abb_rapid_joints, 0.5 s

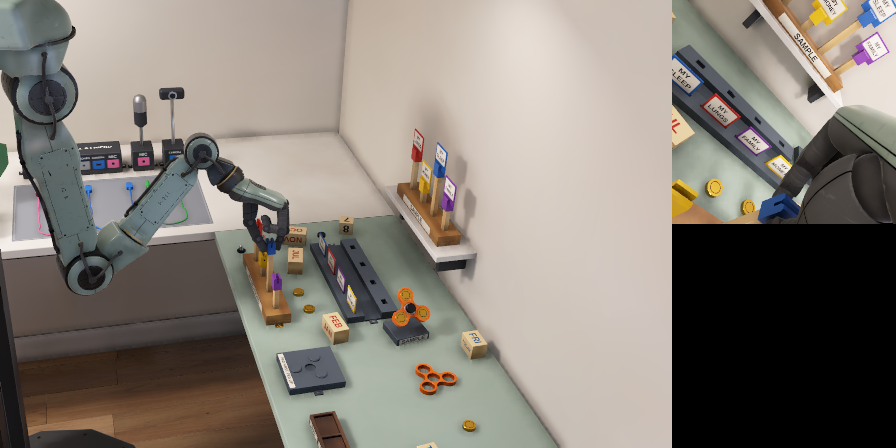R joints -22 2 135 -25 -96 3, 517 87 929, 12 -25 -96, 99 6 11, 3, tips 18 40 148, 21 71 151, 8 53 82, -13 49 73. Torso joints 612. Base. Camera 388 -1562 1945, 14 85 -50, 99 -13 6
MoveAbsJ [-22.2,1.6,134.7,-24.5,-96.2,2.7], vmax, fine, tool0;
g_MoveTo 2.8;
Set_thumb [17.7,40.3,148.2];
Set_index [21.4,71.1,150.5];
Set_middle [7.7,53.3,82.5];
Set_ring [-13.3,49.4,73.3];
Set_torso [611.9];
Set_base [0.0,0.0,0.0];

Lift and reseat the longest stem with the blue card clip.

MoveAbsJ [-22.1,0.8,133.6,-24.3,-95.0,3.3], vmax, fine, tool0;
g_MoveTo 0.0;
Set_thumb [21.8,60.0,142.4];
Set_index [24.9,50.1,142.9];
Set_middle [7.7,53.2,80.2];
Set_ring [-13.3,50.5,71.1];
Set_base [0.2,0.0,0.0];
